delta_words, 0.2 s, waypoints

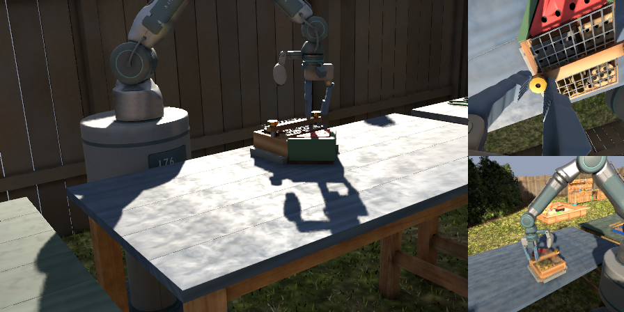R 220 318 1549, -5 100 -1, -99 -5 9, 27. Base. Camera 1191, -1 28 96, 100 5 0

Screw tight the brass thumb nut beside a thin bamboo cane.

R right 3 up 1 away 8 cw 30 close 27 B500500500
